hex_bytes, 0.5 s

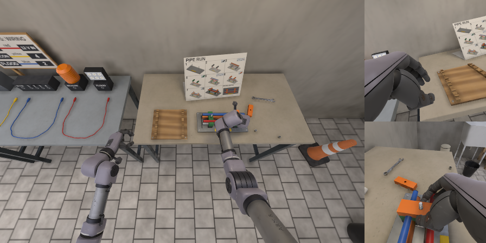R 359 774 425, -1 85 53, 98 11 -16, 14, tips 15 26 124, 22 64 126, 5 45 63, -12 43 56, -28 40 50. L -273 700 252, 41 84 34, 15 31 -94, 26, tips 15 -26 124, 22 -67 125, 5 -68 125, -11 -40 66, -27 -37 60. Base. Head 0 63. Camera 853, 0 89 45, 100 0 0

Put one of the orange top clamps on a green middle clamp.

800800800800800800BED7D36B384581C95385880080481F7FF7F38217FC804812800800800800800800BA2800800800800800800800800800800800800800800800800800800800800
